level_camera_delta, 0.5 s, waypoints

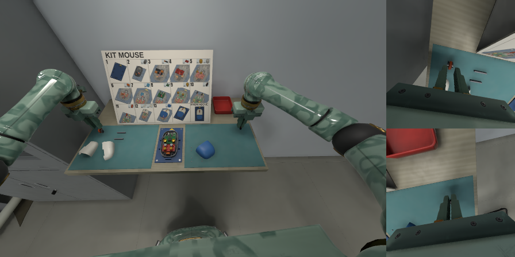R 219 451 391, 1 100 1, 100 -1 5, 5. L -432 436 373, 0 100 0, 100 0 2, 17. Base. Head -6 51. Camera 486, 0 77 63, 100 0 0

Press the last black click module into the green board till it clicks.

R308489481499503500495 L499500500 B500500500
